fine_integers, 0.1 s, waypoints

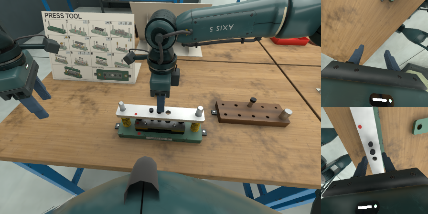R 423 -37 996, 0 0 -100, 99 -17 0, 43. L 398 271 1042, 0 0 -100, -96 -28 0, 60. Base. Head -5 48. Camera 108 -7 1325, 67 -6 -74, -9 -100 0
42329,-3744,99606,-24024,-20241,-9,4256,39791,27140,104224,-25149,18801,-33,5979,0,0,0,-875,8367

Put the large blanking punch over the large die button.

44059,-6907,99606,-24062,-20248,75,4256,39808,27121,104168,-25058,18891,35,5980,-34,-2,0,-877,8366
